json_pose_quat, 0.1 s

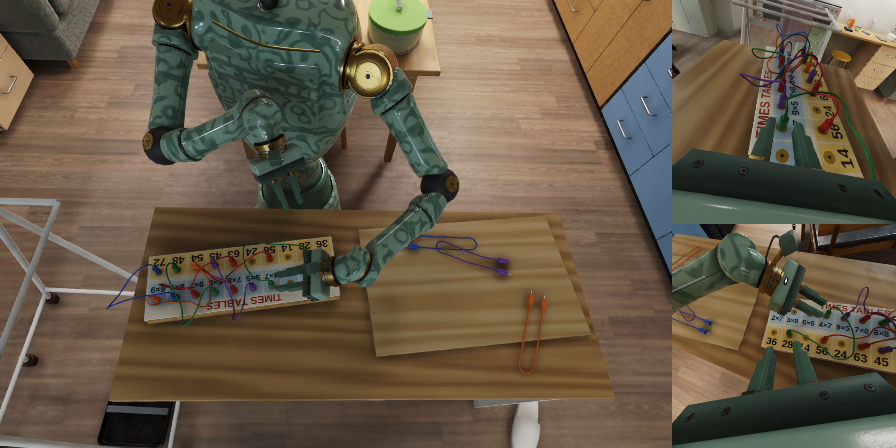R 358 159 1078, 40 47 -79, 77 -64 1, 25. L 507 186 952, 30 -82 -48, -94 -34 -2, 25. Base. Camera 763 375 1849, -45 -12 -89, -33 94 4
{"right": {"position": [0.358, 0.159, 1.078], "rotation": [0.134, -0.856, -0.403, -0.296], "gripper": 0.025}, "left": {"position": [0.507, 0.186, 0.952], "rotation": [0.287, 0.702, -0.498, 0.421], "gripper": 0.025}, "base": [0.000, 0.000, 0.000]}

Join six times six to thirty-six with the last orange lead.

{"left": {"position": [0.496, 0.211, 0.994], "rotation": [0.272, 0.716, -0.506, 0.397]}}
